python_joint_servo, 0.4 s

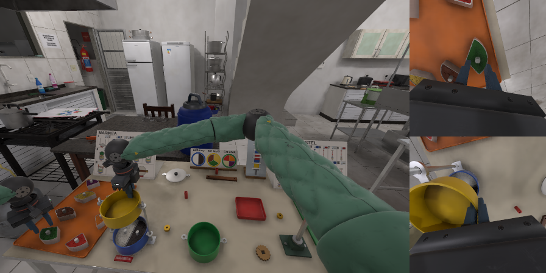R joints 93 12 -99 101 -89 81 17, 668 178 203, 0 0 -100, 95 -32 0, 5. L joints 91 74 -110 104 85 -71 67, 689 546 81, 0 0 -100, -59 81 0, 32. Torso joints 697. Base. Camera 154 -13 706, 87 -20 -46, -22 -98 1
right.servo_j([1.630, 0.211, -1.727, 1.759, -1.547, 1.411, 0.292])
right.gripper.move(0.005)
left.servo_j([1.590, 1.290, -1.917, 1.817, 1.487, -1.247, 1.171])
left.gripper.move(0.032)
torso.move(0.697)
base.move(0.000, 0.000, 0.000)

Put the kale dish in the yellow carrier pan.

right.servo_j([1.619, 0.211, -1.733, 1.756, -1.556, 1.403, 0.290])
right.gripper.move(0.000)
left.servo_j([1.578, 1.286, -1.918, 1.813, 1.482, -1.236, 1.174])
